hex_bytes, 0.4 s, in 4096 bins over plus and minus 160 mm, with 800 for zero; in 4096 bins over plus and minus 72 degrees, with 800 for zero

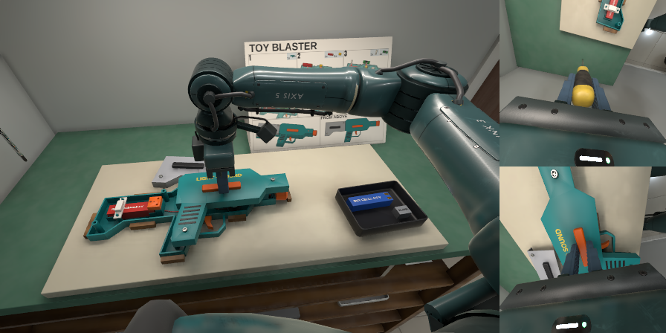R -54 360 334, 0 100 0, 12 0 -99, 15. L -443 159 353, 0 100 1, 12 1 -99, 29. Base. Head -19 43. Camera 459, 0 68 73, 100 0 0

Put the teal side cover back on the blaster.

77A7F580C800800800FFF800800800800800800FF2800800800800800
